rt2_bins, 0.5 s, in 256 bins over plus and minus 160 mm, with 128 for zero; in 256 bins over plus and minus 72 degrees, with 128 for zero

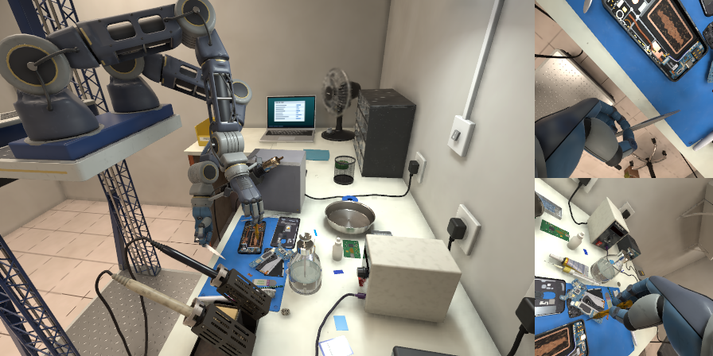R 644 -99 117, 5 -13 -99, 63 -76 13, 0, tips 17 34 103, 21 47 105, 5 44 105, -9 32 50. L 485 -117 24, 15 -94 -32, 10 -30 95, 0, tips 15 -31 90, 17 -43 92, 6 -37 58, -8 -34 51. Camera 813 -630 516, -21 87 -45, 98 20 -6

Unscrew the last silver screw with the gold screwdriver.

0 128 129 121 128 128 111 255 128 128 128 128 128 128 128 128 128 128 128 128 128 128 128 128 128 128 255 128 128 128 128 128 128 128 128 128 128 128 128
